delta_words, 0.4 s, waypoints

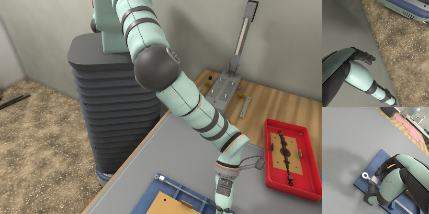R 194 592 262, 16 98 -8, -45 0 -89, 14, tips 14 21 90, 14 59 92, 5 36 62. L -321 866 1252, -72 67 18, -69 -71 -13, 81, tips 13 10 103, 18 -89 104, 3 -89 105. Base. Camera 1366, 2 64 77, 100 -3 0

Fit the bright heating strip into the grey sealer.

R right 0 close 9t501505500i501491500m500500500 L down 1 away 1 tipaway 0 B501500500
